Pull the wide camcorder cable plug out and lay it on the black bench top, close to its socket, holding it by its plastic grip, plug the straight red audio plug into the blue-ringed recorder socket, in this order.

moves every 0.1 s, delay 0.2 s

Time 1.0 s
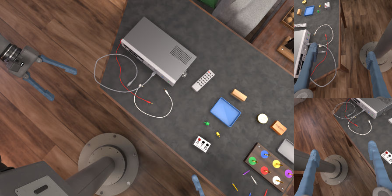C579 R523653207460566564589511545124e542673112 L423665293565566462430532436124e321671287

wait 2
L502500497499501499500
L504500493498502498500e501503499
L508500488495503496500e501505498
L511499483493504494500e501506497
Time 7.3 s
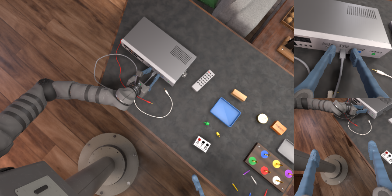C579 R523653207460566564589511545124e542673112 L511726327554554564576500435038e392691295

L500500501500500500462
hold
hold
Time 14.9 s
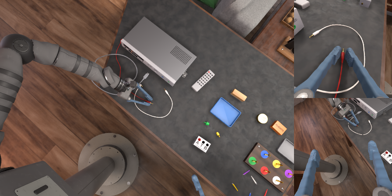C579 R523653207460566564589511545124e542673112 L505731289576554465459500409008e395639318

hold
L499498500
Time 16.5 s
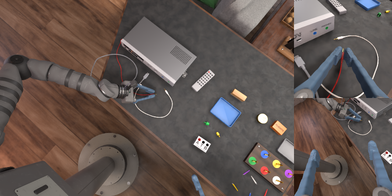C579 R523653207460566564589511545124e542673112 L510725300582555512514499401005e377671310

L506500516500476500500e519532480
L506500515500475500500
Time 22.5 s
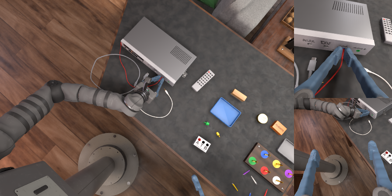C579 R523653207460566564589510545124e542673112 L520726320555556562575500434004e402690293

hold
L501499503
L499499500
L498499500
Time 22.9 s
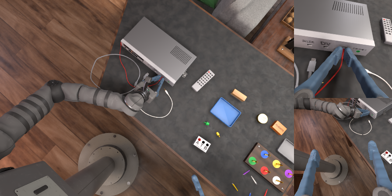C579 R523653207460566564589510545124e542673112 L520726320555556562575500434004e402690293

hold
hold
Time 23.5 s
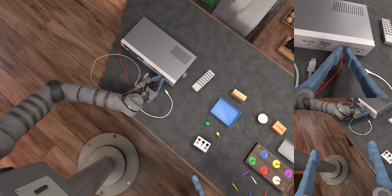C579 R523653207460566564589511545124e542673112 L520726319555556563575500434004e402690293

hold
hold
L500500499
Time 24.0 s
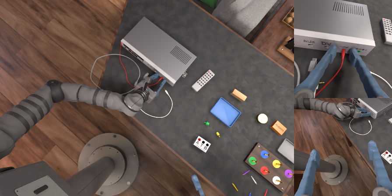C579 R523653207460566564589511545124e542673112 L519726320554556563575500434034e402690293

L495484494
L490474489
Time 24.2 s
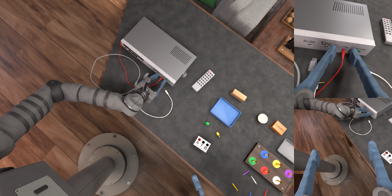C579 R523653207460566564589511545124e542673112 L519726319554556563575500434034e401690293

L485467482500499500500
L480461477
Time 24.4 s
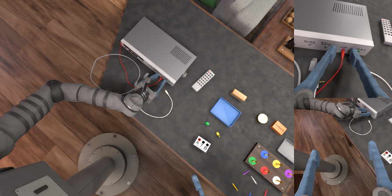C579 R523653207460566564589511545124e542673112 L518723318555556562575500434034e401690294

L477459473
L478461474500499500500
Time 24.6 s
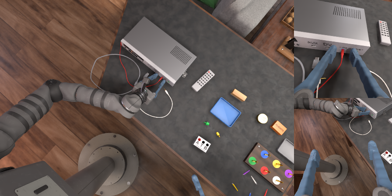C579 R523653207460566564589511545124e542673112 L516718316554556563575500434034e399690294

L480466477
L487477484
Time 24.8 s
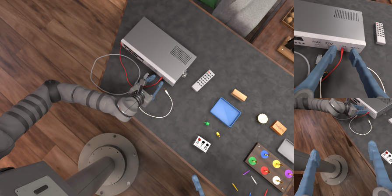C579 R523653207460566564589511545124e542673112 L512711311554556563576500434034e398691293

L493487491
L498495497
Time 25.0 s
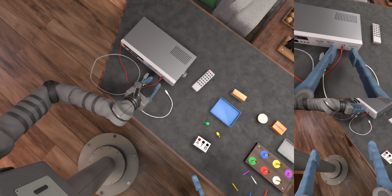C579 R523653207460566564589511545124e542673112 L509706307554556563576500435034e398692293

hold
hold
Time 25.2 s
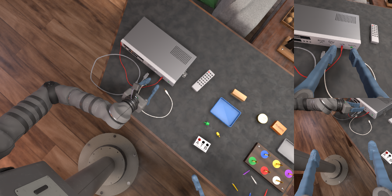C579 R523653207460566564589511545124e542673112 L508704306554556563576500435034e398692292

hold
hold
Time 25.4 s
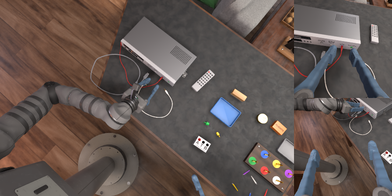C579 R523653207460566564589511545124e542673112 L508704306554556563576500435034e398692292

hold
hold
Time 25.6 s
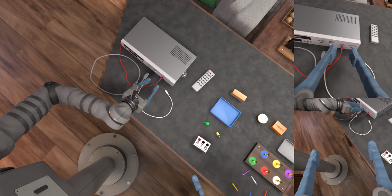C579 R523653207460566564589511545124e542673112 L508704306554556563576500435034e398692292

hold
hold
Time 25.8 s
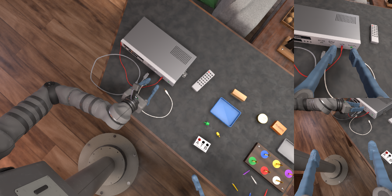C579 R523653207460566564589511545124e542673112 L508704306554556563576500435034e398692292

hold
hold
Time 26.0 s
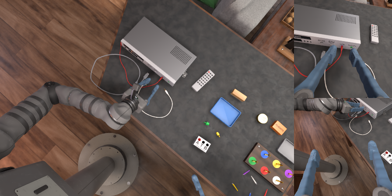C579 R523653207460566564589511545124e542673112 L508704306554556563576500435034e398692292

done
